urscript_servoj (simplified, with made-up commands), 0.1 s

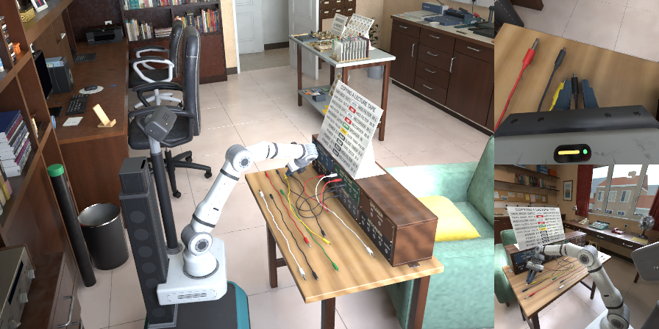R joints -25 31 77 41 80 -108, 529 377 767, -34 55 -76, 85 53 1, 18. Torso joints 124. Camera 257 -1567 1862, 3 88 -47, 100 -7 -7
servoj([-0.4371, 0.5409, 1.3490, 0.7085, 1.4036, -1.8767])
rq_move(214)
set_torso([0.124])

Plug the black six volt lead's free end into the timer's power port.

servoj([-0.4384, 0.5397, 1.3522, 0.7068, 1.4013, -1.8771])
rq_move(213)
